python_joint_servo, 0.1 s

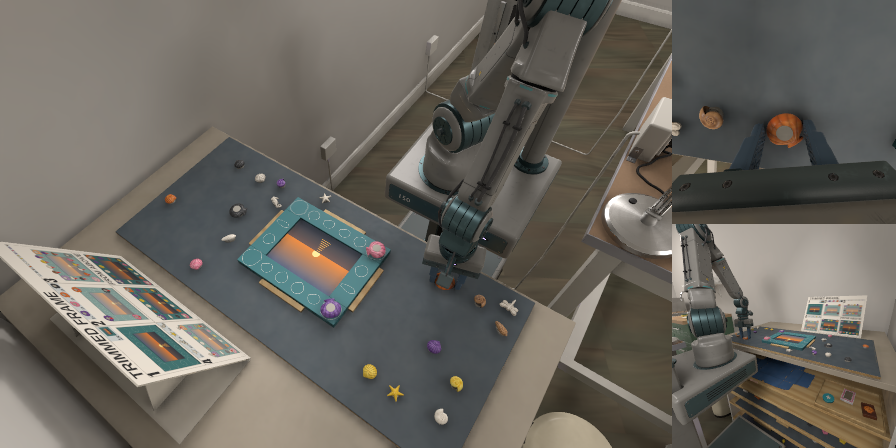R joints -64 19 -43 141 29 28 -19, 344 134 30, 0 1 -100, 28 -96 -1, 44. Torso joints 495. Base. Camera 817 228 864, -45 -37 -82, -59 81 -4
arm.servo_j([-1.118, 0.328, -0.750, 2.455, 0.505, 0.490, -0.338])
arm.gripper.move(0.044)
torso.move(0.495)
base.move(0.000, 0.000, 0.000)

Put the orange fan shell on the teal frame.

arm.servo_j([-1.118, 0.329, -0.750, 2.455, 0.505, 0.490, -0.337])
arm.gripper.move(0.004)
